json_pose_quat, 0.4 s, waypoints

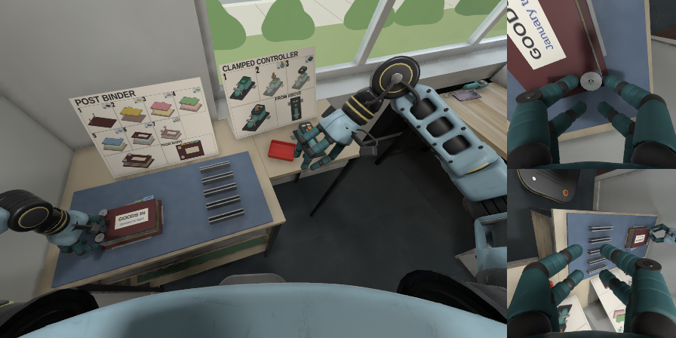R 390 -145 275, -19 54 -82, -27 78 57, 19, tips 19 -18 131, 19 18 131, -19 18 131, -19 -18 131. L 283 471 68, 1 8 -100, -99 11 0, 31, tips 19 24 131, 19 -23 131, -19 -14 129, -19 15 129. Base. Camera 123 -3 652, 55 -3 -84, -5 -100 0
{"right": {"position": [0.390, -0.145, 0.275], "rotation": [0.049, 0.160, -0.941, -0.293], "gripper": 0.019, "thumb": [0.019, -0.018, 0.131], "index": [0.019, 0.018, 0.131], "middle": [-0.019, 0.018, 0.131], "ring": [-0.019, -0.018, 0.131]}, "left": {"position": [0.283, 0.471, 0.068], "rotation": [0.029, -0.666, 0.745, 0.027], "gripper": 0.031, "thumb": [0.019, 0.024, 0.131], "index": [0.019, -0.023, 0.131], "middle": [-0.019, -0.014, 0.129], "ring": [-0.019, 0.015, 0.129]}, "base": [0.000, 0.000, 0.000]}

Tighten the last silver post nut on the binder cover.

{"right": {"rotation": [0.049, 0.160, -0.941, -0.294]}, "left": {"position": [0.266, 0.463, 0.068], "rotation": [0.011, -0.958, 0.282, 0.041], "index": [0.019, -0.024, 0.131], "middle": [-0.019, -0.023, 0.131], "ring": [-0.019, 0.023, 0.131]}}
